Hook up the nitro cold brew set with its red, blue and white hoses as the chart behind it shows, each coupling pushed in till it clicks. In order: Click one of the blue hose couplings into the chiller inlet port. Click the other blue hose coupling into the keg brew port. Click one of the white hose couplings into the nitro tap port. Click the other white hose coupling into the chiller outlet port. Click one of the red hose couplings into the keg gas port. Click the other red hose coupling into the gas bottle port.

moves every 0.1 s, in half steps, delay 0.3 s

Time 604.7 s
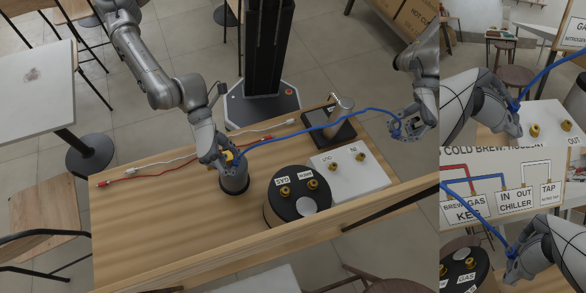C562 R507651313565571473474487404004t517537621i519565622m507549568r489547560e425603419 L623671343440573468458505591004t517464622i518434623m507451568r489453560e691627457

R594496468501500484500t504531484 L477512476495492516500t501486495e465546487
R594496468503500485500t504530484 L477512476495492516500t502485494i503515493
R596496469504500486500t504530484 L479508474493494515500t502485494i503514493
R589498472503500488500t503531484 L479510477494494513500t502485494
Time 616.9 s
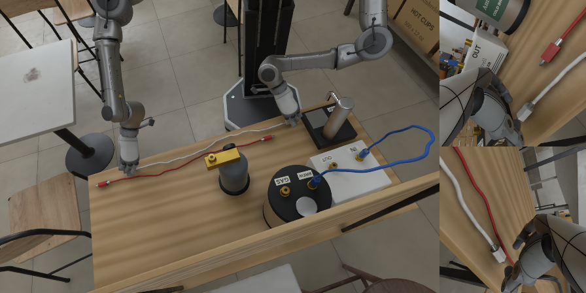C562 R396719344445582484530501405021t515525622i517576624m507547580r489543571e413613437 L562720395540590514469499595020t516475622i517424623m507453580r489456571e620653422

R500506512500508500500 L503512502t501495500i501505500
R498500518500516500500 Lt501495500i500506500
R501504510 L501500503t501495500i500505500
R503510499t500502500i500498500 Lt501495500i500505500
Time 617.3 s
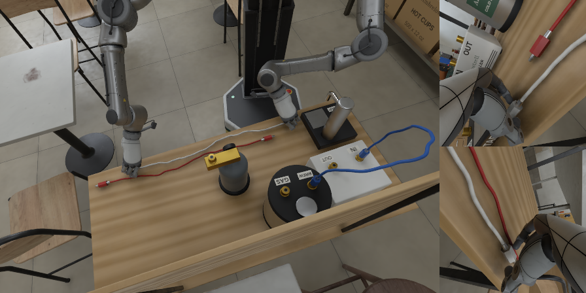C562 R396724345445582483529500404021t515525622i517576624m507547580r489543571e415618437 L562727395541591513470500595014t516471622i518428624m507453580r489456571e619656424

R505512496t501505500i500495500 Lt500499499i500502499
R504506498t501505500 Lt501488496i503514494m500500499r500500498
Rt501505500i501495500 Lt502475489i505525486m500500496r500500497
Rt500508498i501492497m500500499r500500499 Lt503471487i506527484r500500497
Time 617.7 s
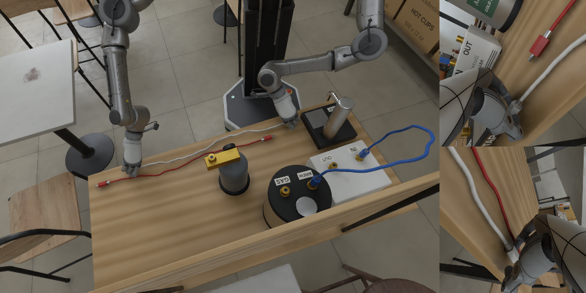C562 R396726346444582487523500403019t516526622i517575624m507547580r489543571e415621438 L562727395540591512470500595008t517466623i518431624m507453580r489456571e619656424

Rt501517495i503483493m500500496r500500497 Lt503473488i505524486m500500497r500500497
Rt503526490i505476488r500500497 Lt502479492i503518491m500500497r500500497
Rt502524490m500500497r500500497 Lt501485495i502513495m500500497r500500497
Rt502522491i504480490m500500497r500500497 Lt501487495i502511495m500500497r500499497
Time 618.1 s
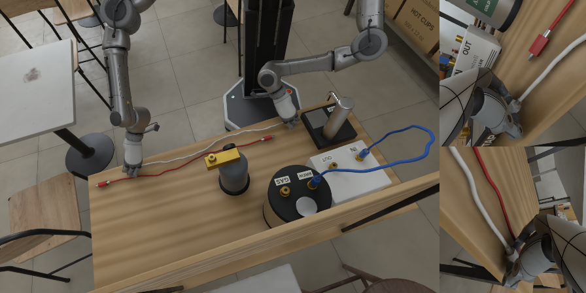C562 R396727345444582487523500403008t517533622i518568622m507547579r489543571e416622437 L562727395540591513470500595003t517464621i519435622m507453576r489456568e619656424

Rt502523491m500500497r500500497 Lt501486495i502512495m500500497r500499497
Rt502523491i504479490m500500497r500501497 Lt501486495m500500497r500499497
Rt502524490i504478489m500500497r500501497 Lt501486495m500500497r500499497
Rt502524489m500500497r500501497 Lt501486495m500499497
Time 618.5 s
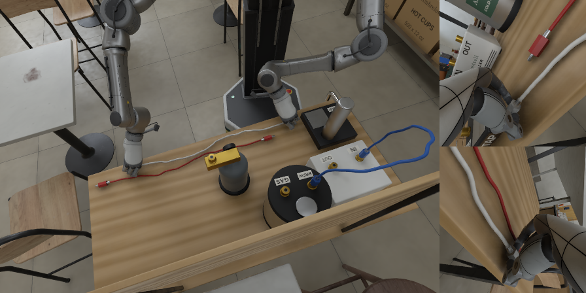C562 R396727345444582487523500403004t517536621i519565621m507547574r489544566e416622437 L562727395540591513470500595004t517464622i519435623m507453572r489456564e619656424

Rt503525489i504477488m500500497r500501497 Lt501486495r500499498
Rt502526488i503477487m500501497 Lt501486495m500499499r500499499
Rt503526488i504476487r500501498 Lt501486495
Rt503527487i505476486r500501499 Lt501486495
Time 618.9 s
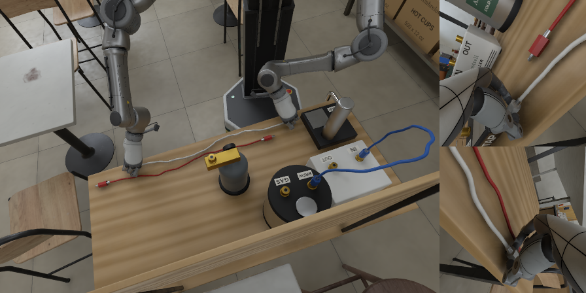C562 R396727345444582487523500403004t517536621i520565622m507548570r489545562e416622437 L562727395540591513470500595004t517464622i519435623m507452568r489455561e619656424

Rt503527487i505475486 Lt501486495
Rt503528487i505475485 Lt501486495
Rt503529487 Lt501486495
Rt503529486i505474484 Lt501486495
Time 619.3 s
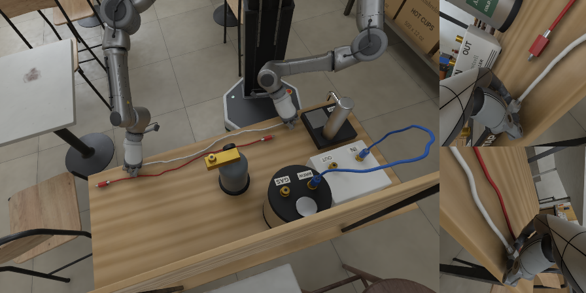C562 R396727345444582487523500403004t517536621i519565622m507548568r489546560e416622437 L562727395540591513470500595004t517464622i519435623m507452568r489454560e619656424

Rt503530486i505473484 Lt501486495
Rt503530485i505473483 Lt501486495
Rt503530485 Lt501486495
Rt504530485 Lt501486495
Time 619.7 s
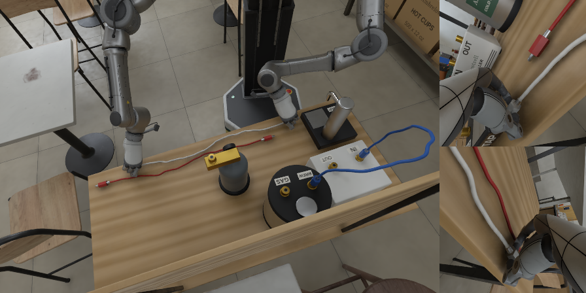C562 R396727345444582487523500403004t517536621i520565622m507548568r489546560e416622437 L562727395540591513470500595004t517464622i519435623m507452568r489454560e619656424

Rt504530485 Lt501487495
Rt504530485 Lt501487495
Rt504530485 Lt501487495
Rt504530485 Lt501487495
Rt504530485 Lt501487495
Rt504530485 Lt500487495
Rt504530485 Lt500487495
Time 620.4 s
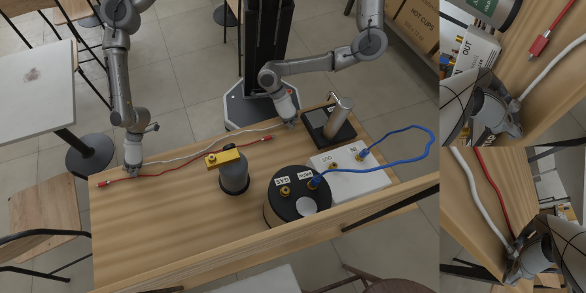C562 R396727345444582487523500403004t517536621i519565622m507548568r489546560e416622437 L562727395540591513470500595004t517464621i519435623m507452568r489454560e619656424

Rt504530485 Lt500487495
Rt504530485 Lt500487495
Rt504530484 Lt500487495
Rt504530484 Lt500487495
Rt504530485 Lt500487496
Rt504530485 Lt500487496
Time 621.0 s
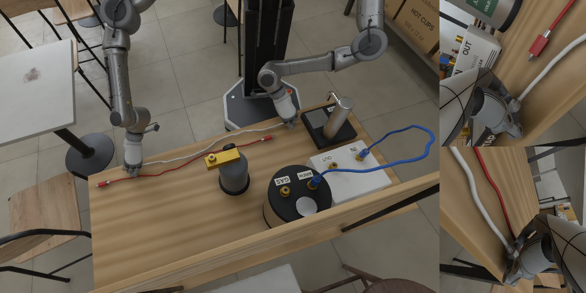C562 R396727345444582487523500403004t517536621i519565622m507549568r489546560e416622437 L562727395540591513470500595003t517463621i519435623m507452568r489454560e619656424

Rt504530485 Lt501486495i503513494
Rt504530484 Lt501486495
R503492502498500496500t504530484 L502494504501498503500t501486495
R504486500497500493500t504530484 L504490505498498506500t501483494i502516493
